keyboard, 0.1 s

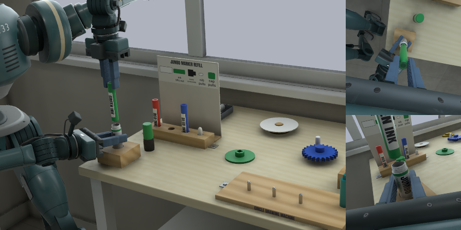R -187 606 1423, 85 9 52, 53 -1 -85, 26. L -193 454 1422, 0 100 -1, 80 0 -60, 17. Base. Camera 1433, -3 36 93, 100 7 0

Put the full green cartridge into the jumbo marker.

R> x26 L> f4 x17
